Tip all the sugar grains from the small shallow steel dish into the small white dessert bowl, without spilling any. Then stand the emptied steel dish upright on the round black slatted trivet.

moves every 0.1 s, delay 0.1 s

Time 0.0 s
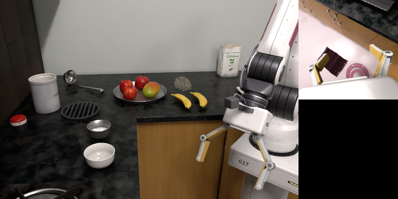C524 R547609382464585461426500567144

hold
R496500504500501501500
R489501510500503501497
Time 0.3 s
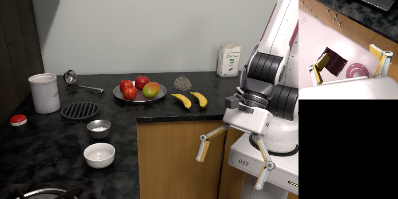C524 R547609382464585461426500567144

R480501519500505503500
R471502527500508504494
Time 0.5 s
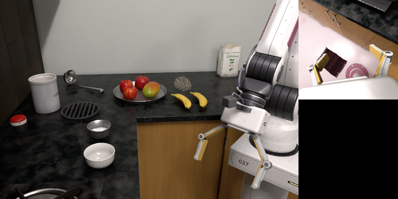C524 R545609384463584461428500569142

R462502537500511505500
R453501546499513506500
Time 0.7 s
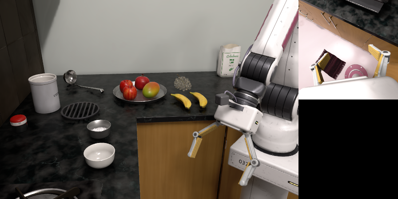C524 R540609389459583463431498572138

R448500553499514507500
R446499558499515507495
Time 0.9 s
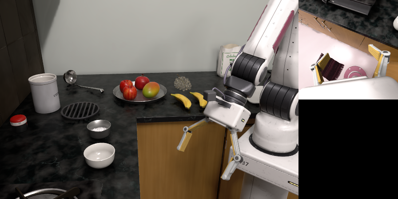C524 R532610397453582466437496578138

R445499560499515506500
R445498562499515506500
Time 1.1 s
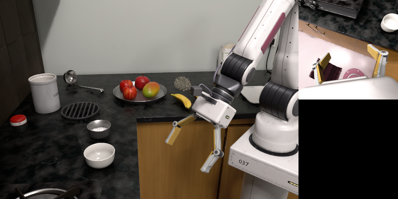C524 R523610406447579470445495583133

R446498564499514506497
R447497565499513505495
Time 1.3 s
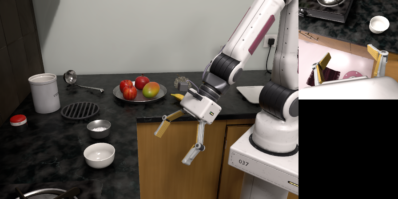C524 R513611417442577474452494588131

R449498566499512505500
R449499565499512505500
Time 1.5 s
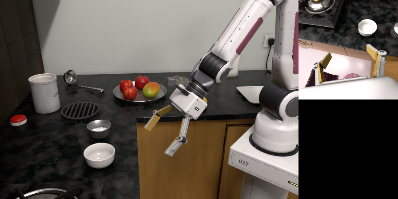C524 R504611428438575477459494591128

R451501565498511505500
R452503565498510505500
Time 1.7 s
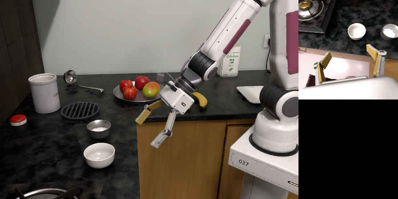C524 R495611439435573481465494594128

R454505566498509505500
R455507566497507505497
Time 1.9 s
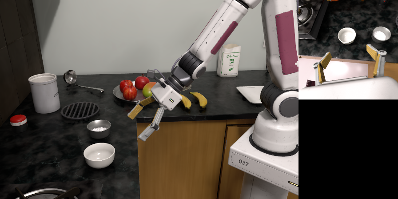C524 R487612450432571483471495595128

R457510565497506504500
R459513564497505504500
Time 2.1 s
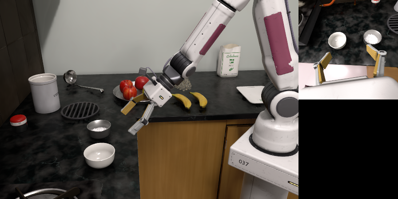C524 R479614462430569484474496597128

R464514558497504504500
R469513551497503503497
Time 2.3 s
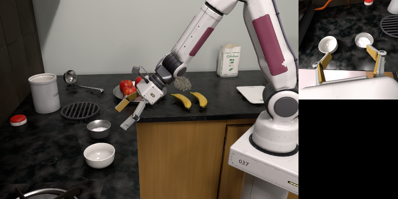C524 R472616473428568484477498597125

R476511540498502503500
R482509530499501502500
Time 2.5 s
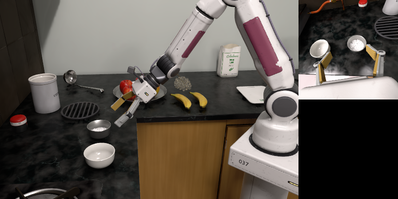C524 R467618482427566484478500598125

R489507519
R494503510
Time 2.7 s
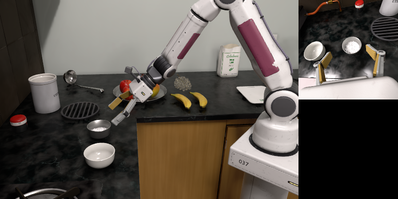C524 R464620487426565484479500598125

hold
hold
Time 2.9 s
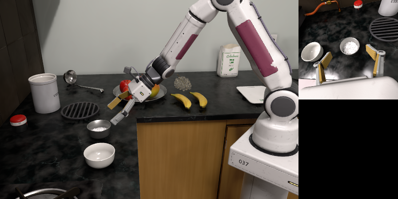C524 R463621488426565484479500598125

hold
R499501499
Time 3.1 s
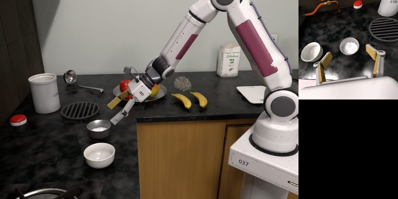C524 R463621489426565484479500598125

R496505499
R490511499
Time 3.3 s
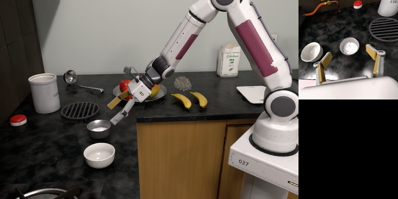C524 R462621488426565484479500598125

R483520499
R477526498
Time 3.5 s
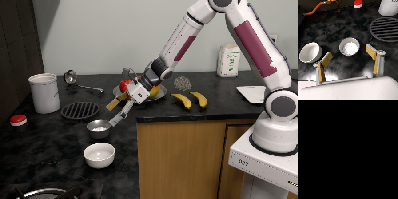C524 R460623488426565484479500598125

R474530497500501500500
R474529496500501500487
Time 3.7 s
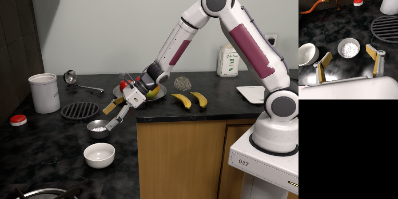C524 R456628488426565484479500598125

R479524496
R485518498
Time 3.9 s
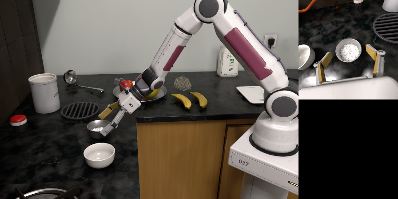C524 R451633487426565484479500598125

R492509499
hold
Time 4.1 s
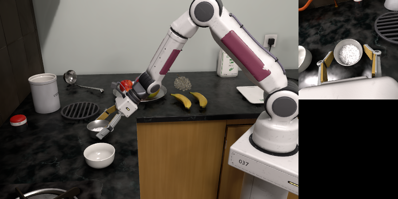C524 R449637487426565484480500598112

R499500500
R500500500500500500464
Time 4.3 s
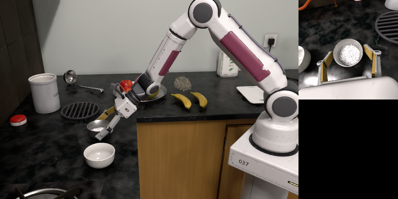C524 R449637487426565484480500598112

hold
hold
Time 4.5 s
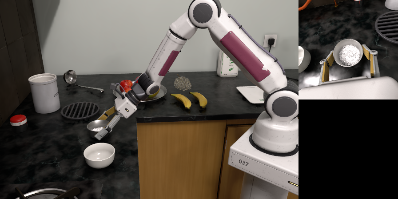C524 R448637487426565484480500598099

hold
hold
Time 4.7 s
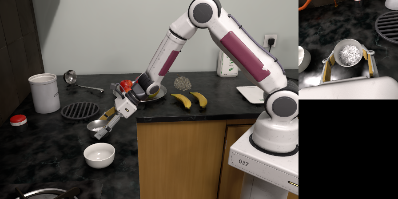C524 R449637487426565484480500598087

hold
R500492499
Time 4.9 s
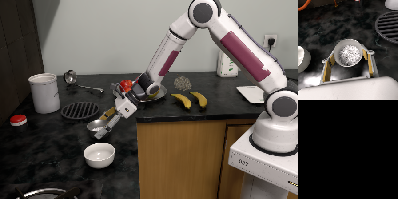C524 R449637487426565484480500598087

R500483497
R502471491500499501500
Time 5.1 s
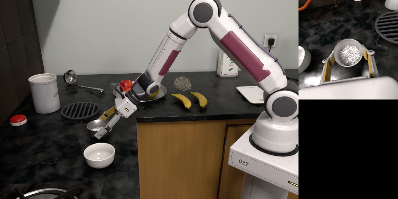C524 R449636486426565484480500598087

R504464483500497500500
R507461469500493500500
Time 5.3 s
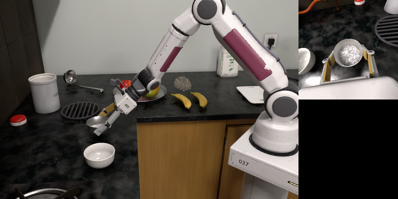C524 R449630485425565484479500598087

R510463457499490499500
R511473452497491496500
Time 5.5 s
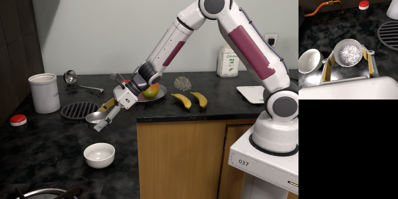C524 R450625481426565482476500597087

R511481455494494492500
R510488459493498489500
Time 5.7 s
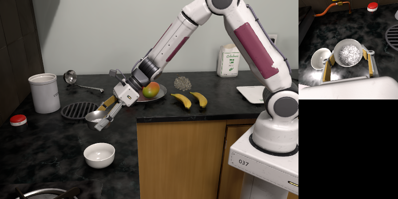C524 R452618470429566476470502595087

R509492462492501487500
R508494464492504487500
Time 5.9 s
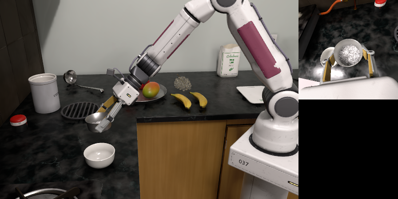C524 R454616463434570472469509595087

R508496465491506486500
R509497466490509487500
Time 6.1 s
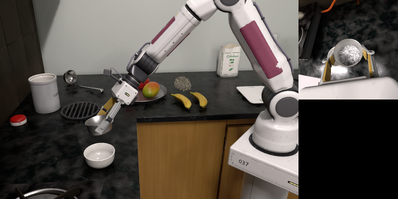C524 R455615456440574470473516595087

R509498466490511486500
R509499465489514486500
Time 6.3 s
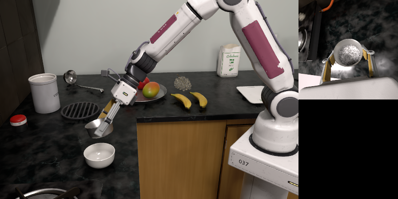C524 R457615450444577469480524595087

R508499464487517485500
R509501463485521486500
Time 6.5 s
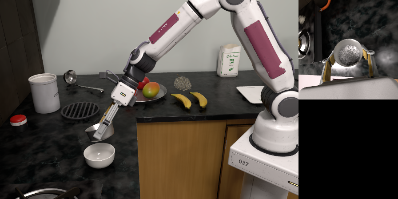C524 R459614444448580469490531595087

R508501465484522487500
R508501469485522489500
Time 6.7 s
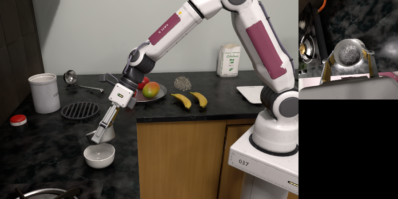C524 R460615437451581468506540591087

R506501474487520491500
R505501479489516493500
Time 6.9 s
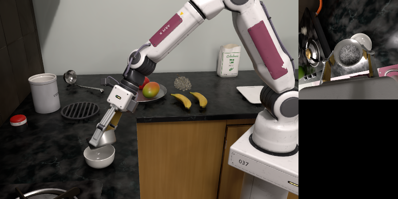C524 R462615432452581467521547586087

R503501485491512495500
R502500491494508497500
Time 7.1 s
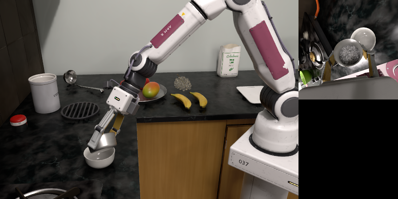C524 R462615428452581467531551580087

hold
hold
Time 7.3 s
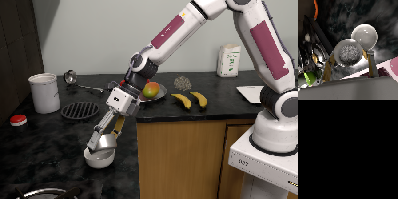C524 R463615427452581466536554576087

R500500500
hold
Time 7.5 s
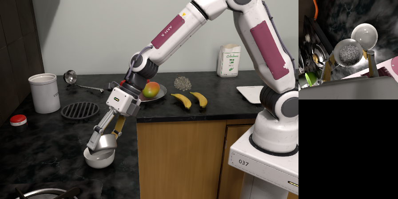C524 R463615426452581466536554576087

hold
R499500500498504499500
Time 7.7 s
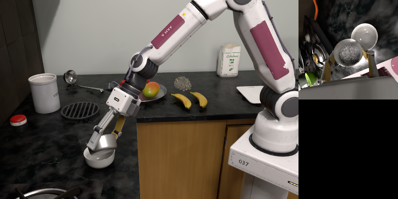C524 R463615426452581466536554576087

R497499500495507497500
R495499499491512496500
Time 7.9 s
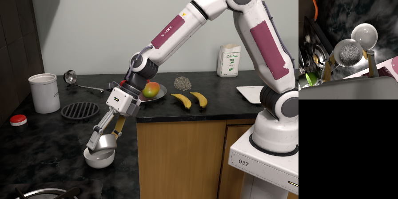C524 R462615426452581466539554574087

R494499500488515494500
R493499501485518494500
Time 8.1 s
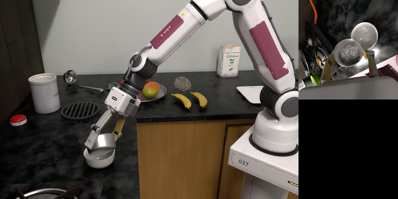C524 R462615426451580465546557568087

R492500502483520493500
R492500503481521494500
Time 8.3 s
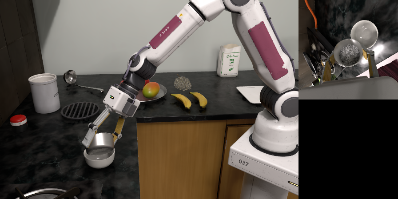C524 R460615426451579463555561556087

R492500504479521494500
R493500505478520495500
